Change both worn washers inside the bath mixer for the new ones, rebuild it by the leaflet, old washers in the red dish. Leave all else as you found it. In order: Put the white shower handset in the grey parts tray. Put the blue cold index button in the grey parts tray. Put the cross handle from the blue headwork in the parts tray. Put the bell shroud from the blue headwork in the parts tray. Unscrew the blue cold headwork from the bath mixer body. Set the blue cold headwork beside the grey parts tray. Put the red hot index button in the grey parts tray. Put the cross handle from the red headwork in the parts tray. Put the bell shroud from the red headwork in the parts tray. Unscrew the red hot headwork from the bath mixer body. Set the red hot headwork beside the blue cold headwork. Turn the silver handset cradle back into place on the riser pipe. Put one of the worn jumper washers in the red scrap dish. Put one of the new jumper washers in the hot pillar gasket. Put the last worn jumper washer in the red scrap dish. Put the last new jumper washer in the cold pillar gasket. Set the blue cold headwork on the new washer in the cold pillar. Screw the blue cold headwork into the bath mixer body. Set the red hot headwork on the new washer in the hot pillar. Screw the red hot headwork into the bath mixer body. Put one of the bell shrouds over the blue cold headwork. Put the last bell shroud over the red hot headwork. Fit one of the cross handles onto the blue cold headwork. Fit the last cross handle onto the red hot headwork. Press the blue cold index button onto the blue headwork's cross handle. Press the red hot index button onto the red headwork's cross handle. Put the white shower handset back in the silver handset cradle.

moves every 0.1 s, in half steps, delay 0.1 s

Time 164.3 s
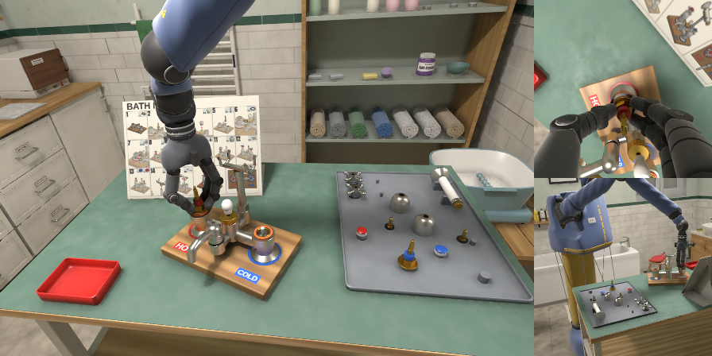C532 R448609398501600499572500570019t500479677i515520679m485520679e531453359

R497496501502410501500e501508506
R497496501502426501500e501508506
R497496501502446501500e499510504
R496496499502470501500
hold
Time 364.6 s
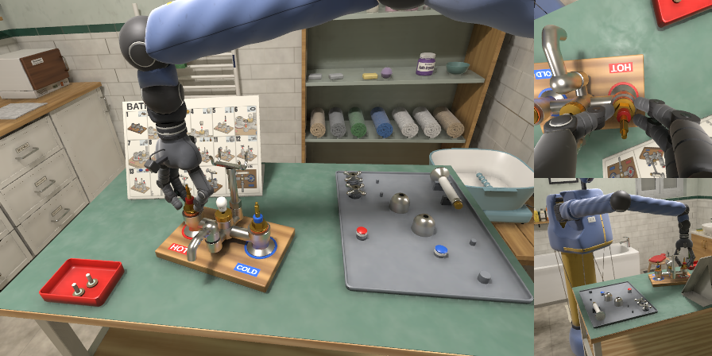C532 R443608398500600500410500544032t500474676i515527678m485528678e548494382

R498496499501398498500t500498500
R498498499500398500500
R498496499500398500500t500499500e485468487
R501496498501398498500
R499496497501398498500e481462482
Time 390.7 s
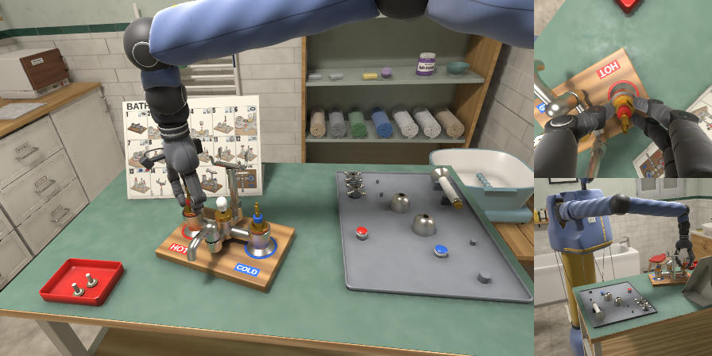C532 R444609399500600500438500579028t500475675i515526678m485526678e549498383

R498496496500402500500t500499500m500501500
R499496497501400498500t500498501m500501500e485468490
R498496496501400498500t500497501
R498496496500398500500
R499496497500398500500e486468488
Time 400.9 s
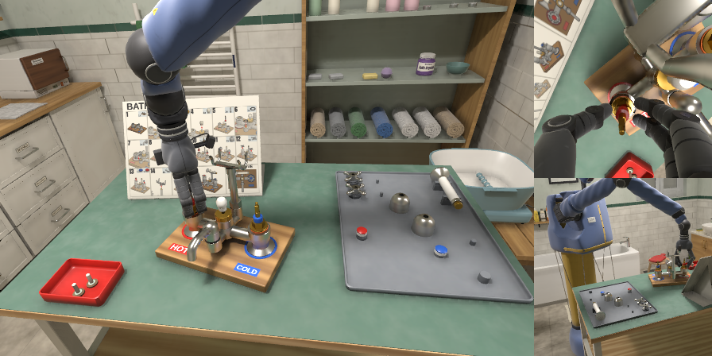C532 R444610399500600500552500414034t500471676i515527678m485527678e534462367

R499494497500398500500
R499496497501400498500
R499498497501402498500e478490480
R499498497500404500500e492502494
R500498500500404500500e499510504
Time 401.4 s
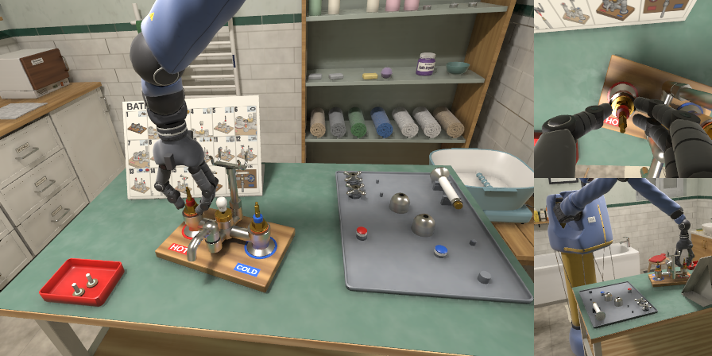C532 R444609398501600500600499492034t500471676i515527678m485527678e527454358

R498498499500406500500e499510504
R499498497500422500500e503514509
R498498496501446498500e509520516
R499498497501470498500
R499496497
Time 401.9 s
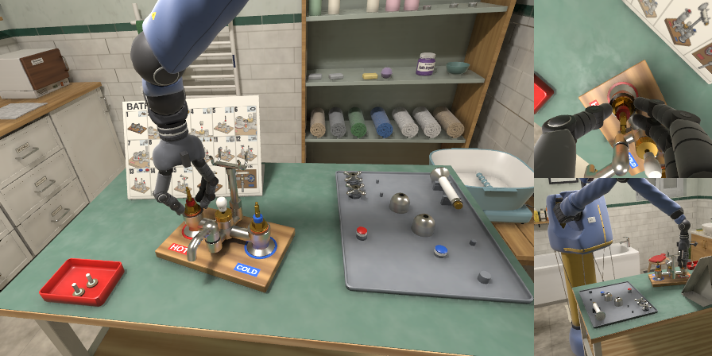C532 R444610399500600500583500556034t500471676i515527678m485527678e528455360

hold
hold
Rt500502500i500498500m500497500
Rt500511500i500490500m500488500
Rt500512500i500489500
Rt500502500i500498500m500497499
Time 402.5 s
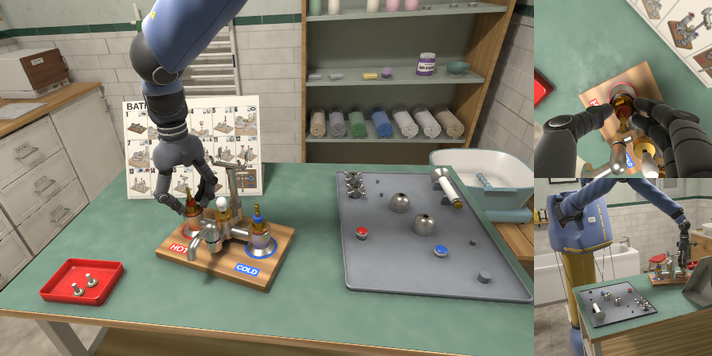C532 R444609399501600500580499560027t500474677i515524678m485524679e528455360

Rt500506497i500497498m500496497
Rt500514493i500490495m500489494
Rt500520491i500485494m500485494e503514509
R499498497502514501500e517526524
R499498497501532503500t500521491i500484494m500483494e530544540
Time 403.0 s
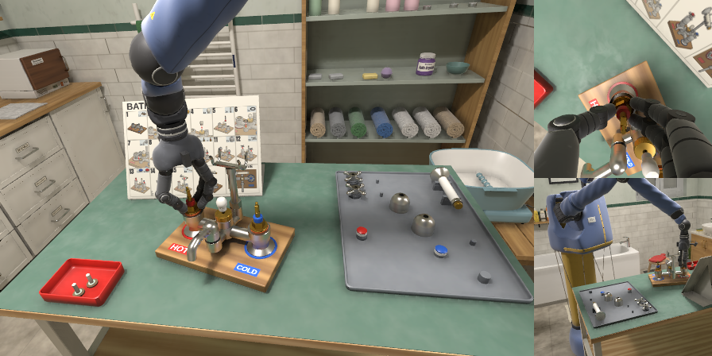C532 R444609399501600500580499560020t500478676i515520677m485520678e529455360

R499498497499540502500e535558548
R501498498499540502500e535564548
R499498497499540502500e534568546
R499498497499542502500e527564538
R501500498499542502500
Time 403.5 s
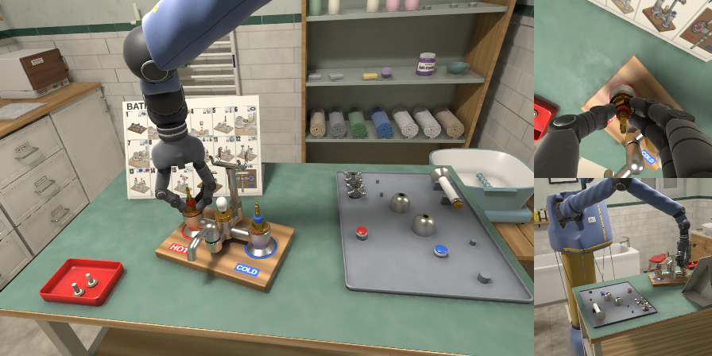C532 R443609399501600501596499529019t500478676i515520678m485520678e538468371

R499500497499542502500
R499498497499542502500
R501498498501540503500
R502500497501540503500
R502500497501542503500
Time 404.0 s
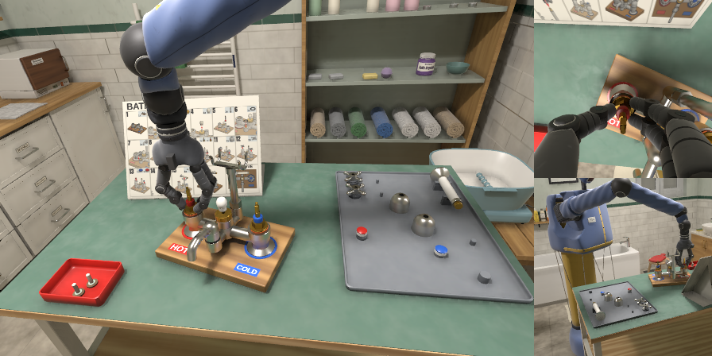C532 R443609399501600500600499493019t500478676i515520678m485520678e541475375

R501500498501542503500
R501500498501540503500
R501500498500540500500
R501500498500542500500
R501500498501542503500
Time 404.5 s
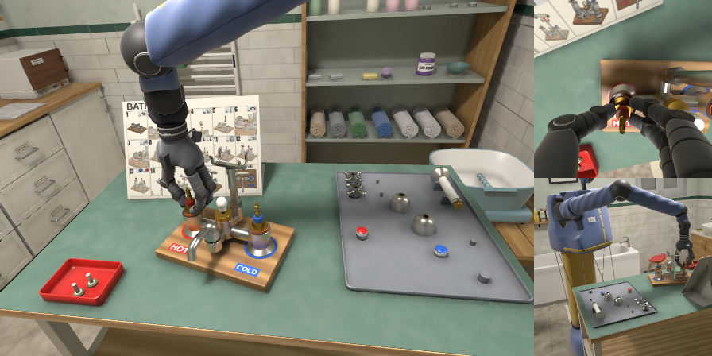C532 R443609399501600500588499453019t500478676i515520677m485519678e543480377

R502500497502542504500e509518508
R502500497502542501500
R502500497502540501500e499510502
R502500497502540501500
R502500497502542501500
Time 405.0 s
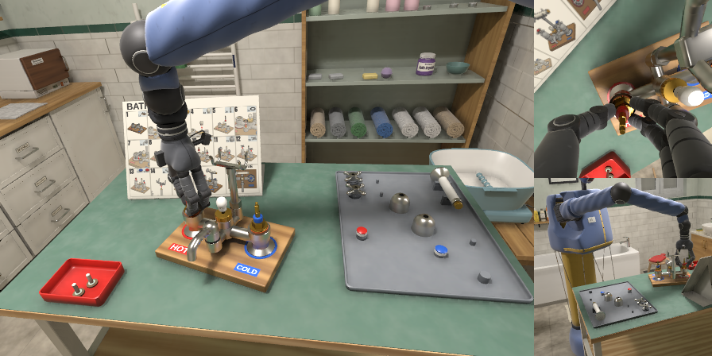C532 R443609399501600499563499422019t500478676i515520677m485519678e544483379

R502500497502542501500
R502500497502540501500e502514504
R502500497502540501500
R502500497503542499500
R502500497503542499500
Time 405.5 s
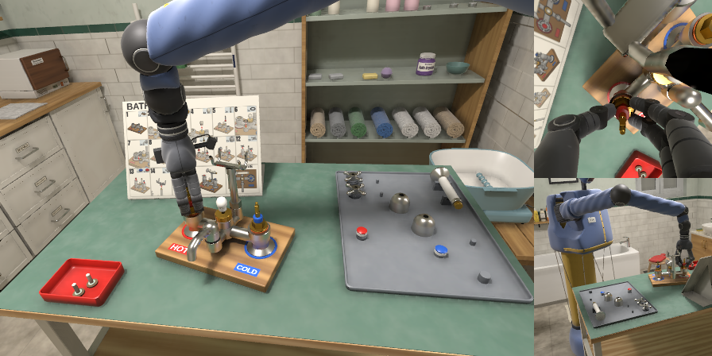C532 R443609399500600499529499404019t500478676i515520677m485519678e546487380

R502500497502540501500
R502500497502540501500e498498499
R502500497503542499500e492488494
R502500497503542499500
R502500497503542499500
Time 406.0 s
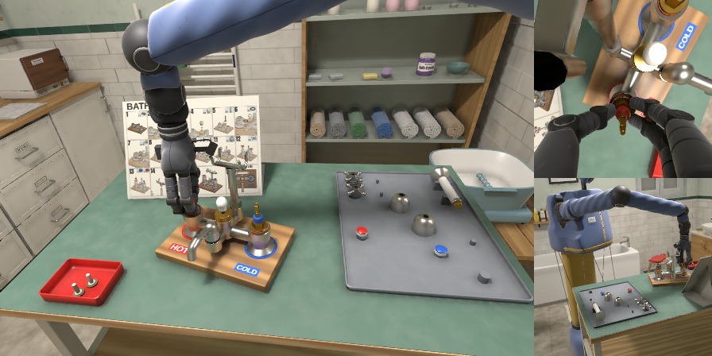C532 R443609399500600499490499401019t500478676i515520677m485519678e546488380

R502500497503540499500
R502500497503540499500e494506498
R502500497503542499500e490488493
R502500497503542499500
R502500497501542498500
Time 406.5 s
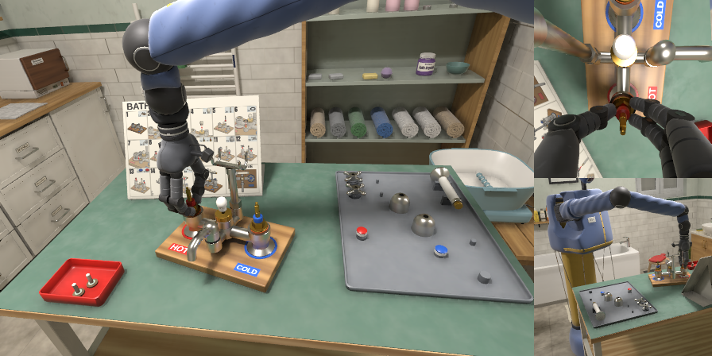C532 R443609399499600500453499412019t500478676i515520677m485520678e547488381

R502500497501542498500e493514500
R502500497503542499500e489494495
R501498496503542499500e490488493
R499498497503534499500
R498498499503522499500
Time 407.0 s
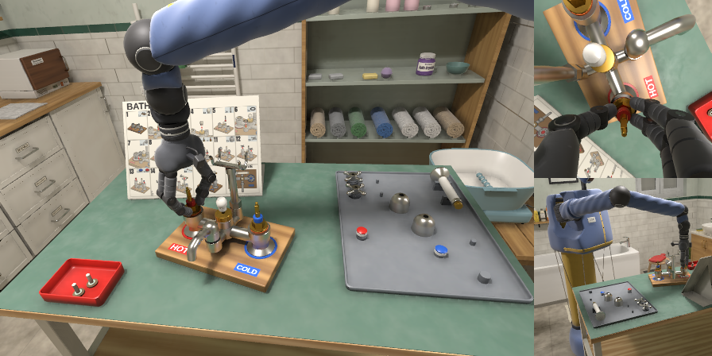C532 R444609398499600499423499436020t500479676i515520677m485522679e547488381

R499498497501518498500
R499498497500496500500
hold
hold
hold
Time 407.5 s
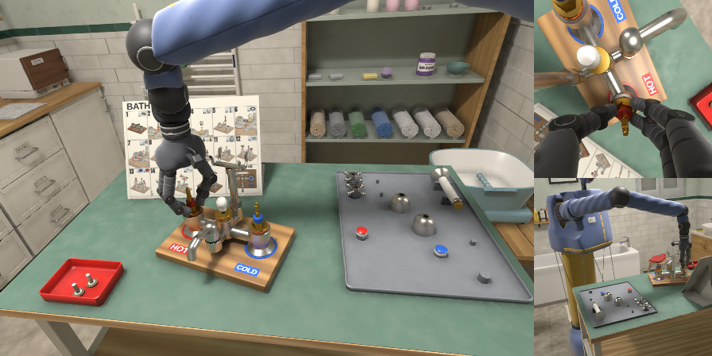C532 R444609399499600498420498440020t500479676i515521678m485522679e548489381

hold
R498498496504496498500t500518492i500485494m500482493
R498498496505492496500t500509496i500492497m500490496
R499498494505492496500t500497500i500503500m500501499
R499494494502494497500t500491501i500507500m500507499
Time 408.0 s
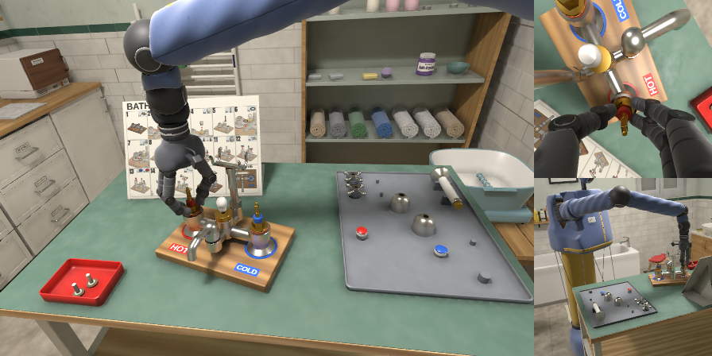C532 R444609399500600500422500437020t500478676i515521678m485521679e547488381

R501472496501496498500t500491501i500509501m500508500
R499448497t500493501i500506501
R499434497t500498500m500502500e495454487
R498430496e490434479
R499420497e495436479
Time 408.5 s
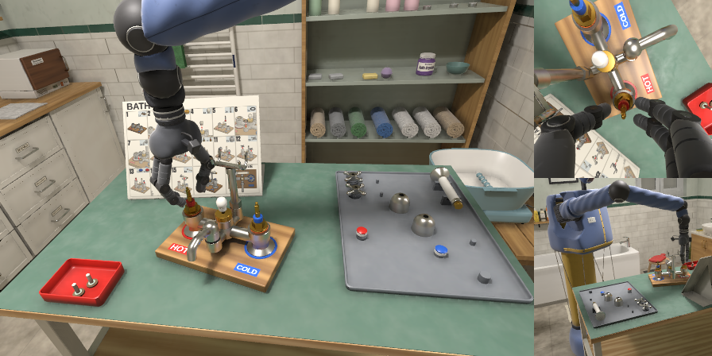C532 R444599398500600501423501436037t500469677i515529678m485529678e547481379

R506414502e505450486
R524412514500498500500e520448489
R541408528e530424482
R560418536498498499500e542432488
R575432540498496499500e556452500
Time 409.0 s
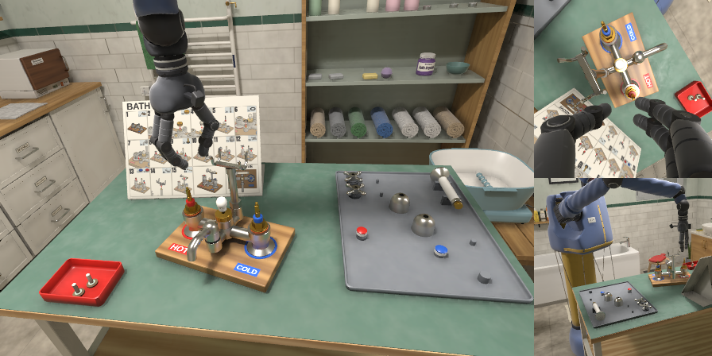C532 R450575403500600502424501435036t500470676i515529678m485528678e552461374

R587454543e569470509
R593468542500496500500e575480511
R599482537e579488513
R601488533499496497500
R604494528499496497500
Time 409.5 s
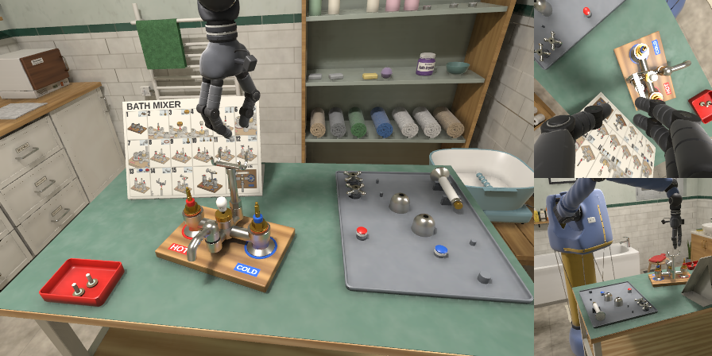C532 R476566415500600501426501432036t500470676i515529678m485528678e574451376

R607504521501496498500
R608510516500496500500e592502508
R607514511498494499500
R606518505
R605524500501496498500e596530508
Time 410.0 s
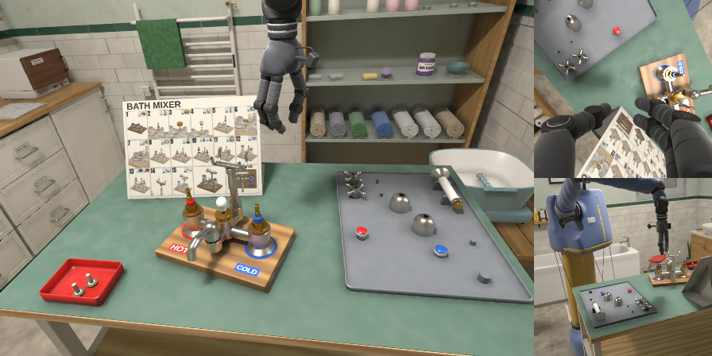C532 R505569420500600501430501429036t500470676i515529678m485528678e600450378

R605528492501496498500e597530504
R604532487498496499500e593524499
R602532483498494499500e589522494
R600536479e589526491
R596538474501496498500e588528488
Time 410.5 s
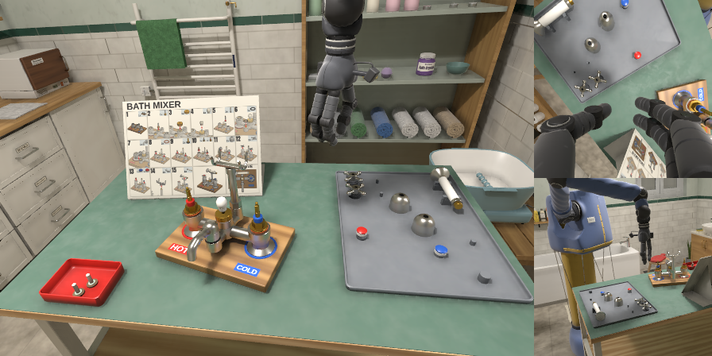C532 R534578418500600501433501426036t500470676i515529678m485528678e628456377

R596540469501496498500e588530485
R595544464498496499500e587532483
R591546460498496499500e584536480
R586550457e580538480
R583552453498496499500e581546478
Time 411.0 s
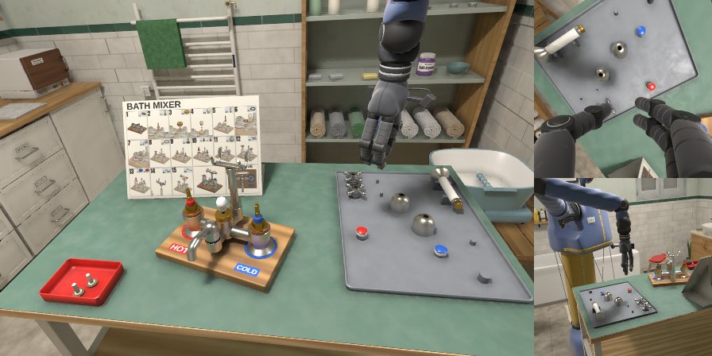C532 R560590410500600501436501423036t500470676i515529678m485528678e653463372

R580556451e588568478
R576560450500498500500e585574476
R567562452e570562476
R555562455
R534550468
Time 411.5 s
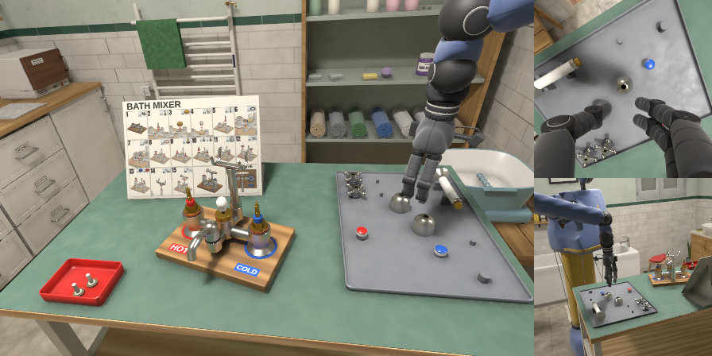C532 R581607397500600501437501422036t500470676i515529678m485528678e675479365

R518538481e521534495
R507524490e510528500
R502514494e504518501
Re503508499
R499498497
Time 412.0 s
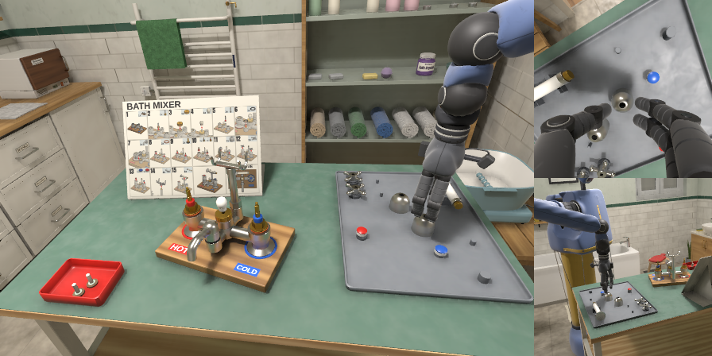C532 R585616394500600501437501422036t500470676i515529678m485528678e679486364

hold
hold
R499516502t500496500i500504500m500505500e502528504
R499534504t500490500i500510500m500510500e505546506
R502544504e503542507
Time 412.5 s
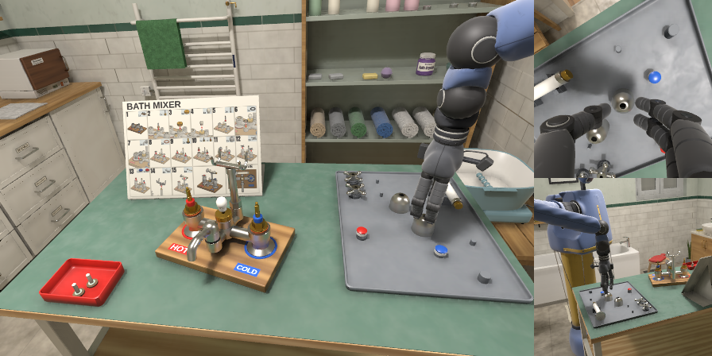C532 R585618394500600501437501422041t500468676i515531678m485531678e680488364

R502540501e498528506
R498532499e493522507
R498522496e494518505
R499514497e499520502
R499508497500498500500e508522498
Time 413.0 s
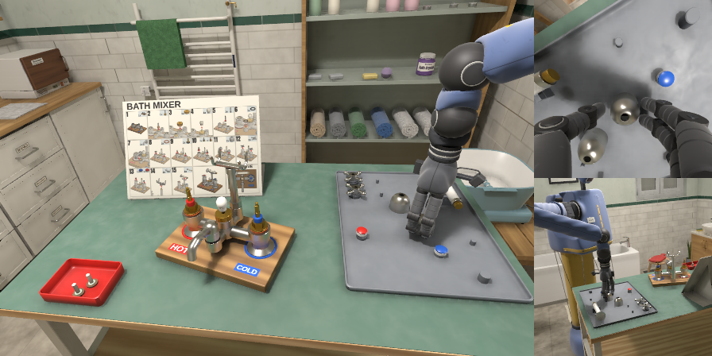C532 R585628395501600501437501422056t500460676i515538678m485538678e678495366

Re509518497
R499498497
hold
hold
hold
hold
